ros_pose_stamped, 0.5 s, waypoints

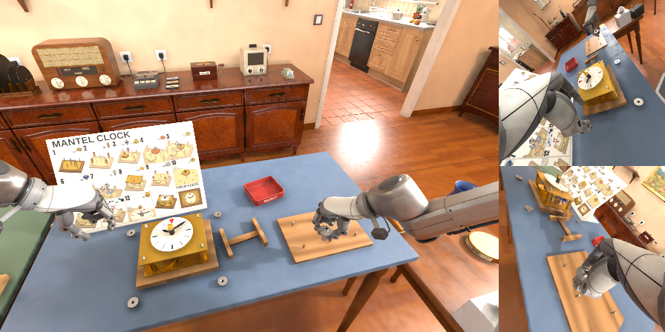R 484 -350 72, 3 3 -100, 79 61 4, 3, tips 17 38 133, 18 65 133, 7 48 68, -11 47 60. L 592 219 159, 1 -3 -100, -25 97 -3, 21, tips 14 -24 134, 17 -77 136, 7 -47 80, -11 -44 71. Base. Camera 138 -25 637, 76 -23 -61, -28 -96 0
right_pose: {position: {x: 0.4845, y: -0.3503, z: 0.0718}, orientation: {x: 0.440, y: 0.898, z: 0.020, w: 0.006}}
right_gripper: {position: 0.0027}
right_thumb: {thumb_x: 0.0166, thumb_y: 0.0379, thumb_z: 0.1326}
right_index: {index_x: 0.0177, index_y: 0.0651, index_z: 0.1335}
right_middle: {middle_x: 0.0070, middle_y: 0.0483, middle_z: 0.0680}
right_ring: {ring_x: -0.0107, ring_y: 0.0471, ring_z: 0.0601}
left_pose: {position: {x: 0.5916, y: 0.2187, z: 0.1585}, orientation: {x: -0.128, y: 0.992, z: -0.014, w: 0.004}}
left_gripper: {position: 0.0213}
left_thumb: {thumb_x: 0.0143, thumb_y: -0.0245, thumb_z: 0.1341}
left_index: {index_x: 0.0167, index_y: -0.0771, index_z: 0.1356}
left_middle: {middle_x: 0.0066, middle_y: -0.0468, middle_z: 0.0803}
left_ring: {ring_x: -0.0106, ring_y: -0.0436, ring_z: 0.0710}
base: {forward: 0.0000, left: 0.0000, turn_left: 0.000}

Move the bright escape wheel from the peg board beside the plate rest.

right_pose: {position: {x: 0.4799, y: -0.2203, z: 0.0616}, orientation: {x: 0.364, y: 0.931, z: 0.031, w: 0.005}}
right_gripper: {position: 0.0000}
right_thumb: {thumb_x: 0.0146, thumb_y: 0.0498, thumb_z: 0.1286}
right_index: {index_x: 0.0192, index_y: 0.0538, index_z: 0.1300}
right_ring: {ring_x: -0.0107, ring_y: 0.0472, ring_z: 0.0601}
left_pose: {position: {x: 0.5914, y: 0.2187, z: 0.1587}, orientation: {x: -0.128, y: 0.992, z: -0.015, w: 0.004}}
left_gripper: {position: 0.0214}
left_thumb: {thumb_x: 0.0145, thumb_y: -0.0246, thumb_z: 0.1341}
left_index: {index_x: 0.0171, index_y: -0.0766, index_z: 0.1356}
left_middle: {middle_x: 0.0065, middle_y: -0.0470, middle_z: 0.0806}
left_ring: {ring_x: -0.0106, ring_y: -0.0435, ring_z: 0.0710}
